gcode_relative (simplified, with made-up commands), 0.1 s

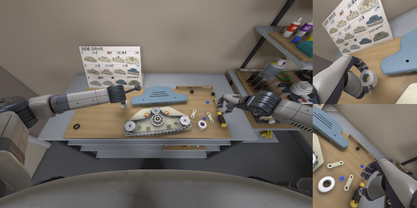R 463 -360 149, 0 0 -100, 100 9 0, 27, tips 15 26 124, 24 68 125, 6 67 125, -10 40 66, -22 39 60. L 545 205 106, 1 1 -100, -89 -45 -1, 43, tips 16 -18 125, 25 -75 125, 7 -76 125, -10 -43 56, -22 -42 51. Base. Head 0 54. Camera 123 0 676, 58 0 -81, 0 -100 0

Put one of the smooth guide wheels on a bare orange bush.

T1 G91 G1 X0.0 Y0.0 Z0.0 A0.0 B0.0 C0.0 S26.7
T2 G91 G1 X-8.7 Y-20.5 Z3.1 A0.0 B0.0 C0.0 S28.4
